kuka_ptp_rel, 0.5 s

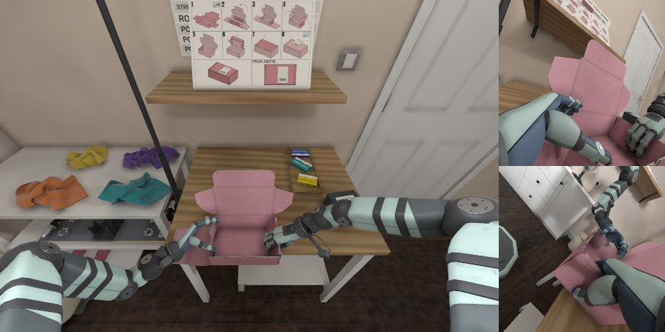R joints 100 40 47 103 15 -19 -114, 435 -102 807, 0 8 -100, 0 100 8, 27, tips 13 38 103, 18 79 104, 3 77 104, -11 76 101. L joints 77 46 29 98 -69 -6 -35, 453 115 863, 5 -98 -19, -97 0 -25, 81, tips 14 8 104, 18 -86 105, 3 -87 105, -9 -89 101. Torso joints 715. Base. Head 0 42. Camera 137 0 1455, 74 0 -67, 0 -100 0

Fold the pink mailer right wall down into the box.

R: GRIP(24.2)
R: SET_index({index_x 1.6, index_y -4.8, index_z 1.3})
R: SET_middle({middle_x 0.8, middle_y -1.8, middle_z 1.1})
L: PTP_REL {A1 -0.72, A2 -0.15, A3 0.02, A4 -0.28, A5 -0.45, A6 -0.08, A7 -0.28}
L: GRIP(47.6)
L: SET_thumb({thumb_x 1.4, thumb_y -27.4, thumb_z 2.0})
L: SET_index({index_x -0.1, index_y 15.0, index_z 2.1})
L: SET_middle({middle_x 0.2, middle_y 7.4, middle_z -0.1})
L: SET_ring({ring_x 0.8, ring_y 3.4, ring_z 0.3})
